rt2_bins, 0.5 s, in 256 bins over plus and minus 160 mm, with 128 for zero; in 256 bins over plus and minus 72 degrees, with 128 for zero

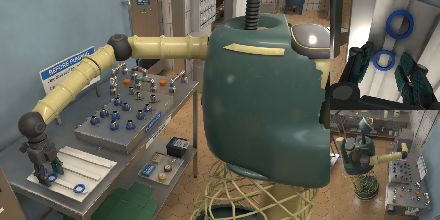R 724 316 24, -1 0 -100, -19 -98 0, 53. Base. Camera 51 925 750, 27 -81 -51, -96 -28 -6

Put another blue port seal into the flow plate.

0 128 128 128 128 128 128 174 128 128 128
